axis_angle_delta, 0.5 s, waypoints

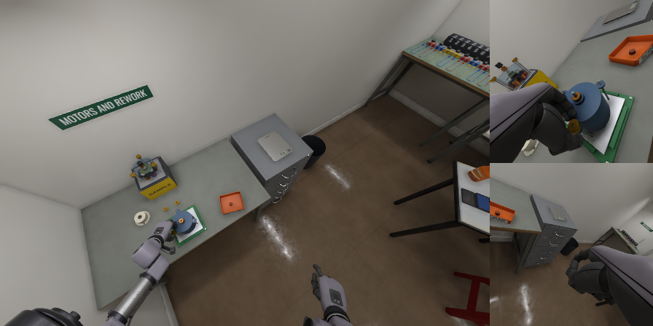R 231 -251 246, 0 -1 -100, 100 0 0, 0, tips 32 78 94, 26 110 121, 5 41 64, -11 37 59, -27 36 54. L 235 397 106, -1 0 -100, -93 -36 1, 31, tips 15 -24 124, 23 -70 126, 5 -70 126, -11 -40 66, -27 -38 59. Base. Camera 223 21 1019, 47 15 -87, 31 -95 0

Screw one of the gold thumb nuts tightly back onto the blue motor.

right index: 0.0 0.0 0.0; middle: 0.0 0.0 0.0; ring: 0.0 0.0 0.0; little: 0.0 0.0 0.0
left position: 0.2 0.2 -0.1; rotation: 0.01 -0.01 1.00 58.3; gripper: 3.1; thumb: 0.0 0.0 0.0; index: 0.0 0.0 0.0; middle: 0.0 0.0 0.0; ring: 0.0 0.0 0.0; little: 0.0 0.0 0.0
